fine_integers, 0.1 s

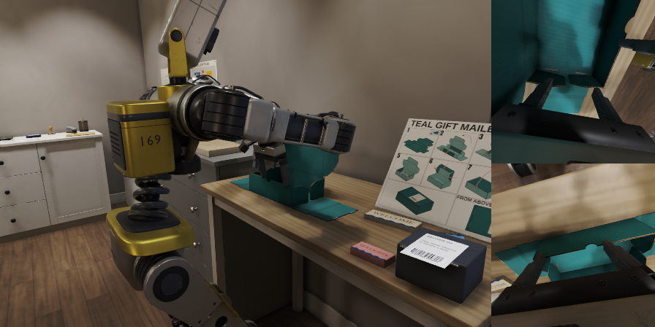R 367 49 83, 19 1 -98, -2 100 0, 109. L 435 200 89, -19 0 -98, -98 0 19, 76. Base. Camera -278 -804 386, 52 83 -23, 84 -54 -4
36726,4876,8269,-272,29502,78,10853,43547,19985,8888,21213,-21234,-1998,7569,0,0,0

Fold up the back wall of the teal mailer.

36919,4769,6795,-19,29635,76,10905,42861,20097,7698,21495,-21518,-1440,7566,4,-2,-1
